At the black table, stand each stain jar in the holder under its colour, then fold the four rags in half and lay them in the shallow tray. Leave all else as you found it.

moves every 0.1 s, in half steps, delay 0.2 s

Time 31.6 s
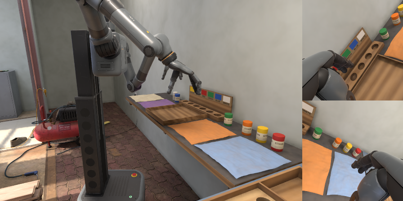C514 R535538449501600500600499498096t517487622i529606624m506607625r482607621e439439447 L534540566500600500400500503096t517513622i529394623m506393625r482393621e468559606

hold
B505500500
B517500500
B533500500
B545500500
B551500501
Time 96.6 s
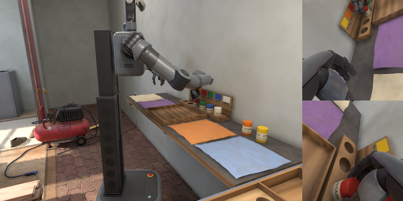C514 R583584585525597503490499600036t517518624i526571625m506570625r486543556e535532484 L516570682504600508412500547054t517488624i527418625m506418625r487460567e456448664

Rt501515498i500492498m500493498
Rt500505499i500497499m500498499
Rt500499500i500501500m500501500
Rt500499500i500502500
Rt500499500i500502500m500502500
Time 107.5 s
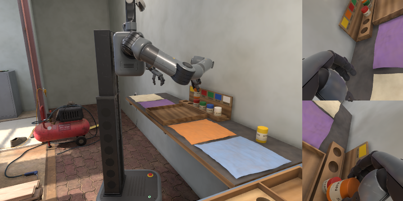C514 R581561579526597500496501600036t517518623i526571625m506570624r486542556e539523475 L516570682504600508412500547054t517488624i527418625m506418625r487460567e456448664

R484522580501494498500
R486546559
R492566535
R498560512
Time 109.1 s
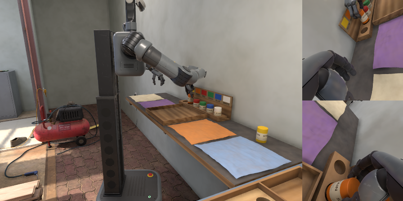C514 R576578603525597502490500599036t517518623i526571625m506570624r486542556e539529496 L516570682504600508412500547054t517488624i527418625m506418625r487460567e456448664

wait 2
R500500500
R500504500
R498508499
R498510499
R500510500
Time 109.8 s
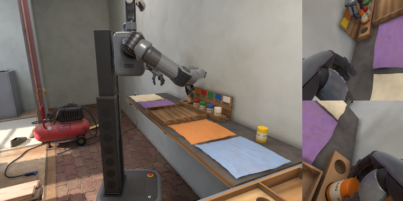C514 R576579603525597502490500599036t517518623i526571625m506570624r486542556e539529496 L516570682504600508412500547054t517488624i527418625m506418625r487460567e456448664

R500510500
R500510500
R500510500
R500510500
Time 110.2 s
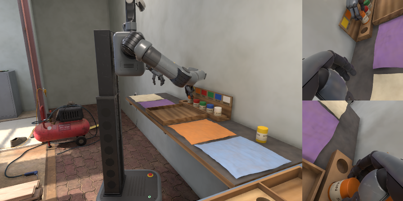C514 R576581603525597502490500599036t517518623i526571625m506570624r486542556e539530496 L516570682504600508412500547054t517488624i527418625m506418625r487460567e456448664

R498510499
R498506499
R500504500
hold
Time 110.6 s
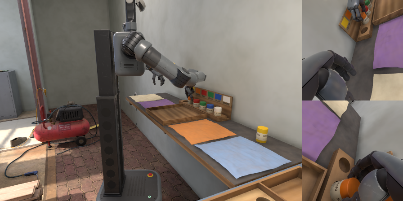C514 R576584603525597502490500599036t517518623i526571625m506570624r486542556e538531497 L516570682504600508412500547054t517488624i527418625m506418625r487460567e456448664

hold
hold
Rt500509499i500495499m500496499
Rt500499500i500499500m500499500
Ri500501500m500501500
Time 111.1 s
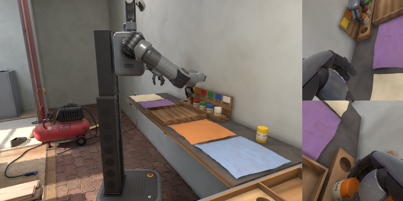C514 R576584603525597502490500599036t517518623i526571625m506570624r486542556e538531497 L516570682504600508412500547054t517488624i527418625m506418625r487460567e456448664

Rt500499500i500502500m500502500
Rt500499500i500503500m500503500
Rt500498500i500503500m500503500
Rt500493500i501509500m500509500r500499504
Rt500495500r500498506
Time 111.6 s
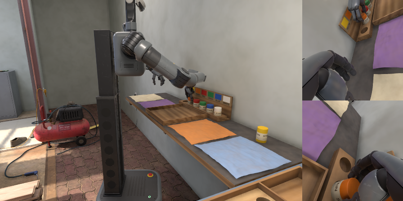C514 R576584603525597502490500599042t517515624i526573625m506573625r486542556e538531497 L516570682504600508412500547054t517488624i527418625m506418625r487460567e456448664

Rt500498500r500498508
hold
Rm500501500r500500504
Rt500501500
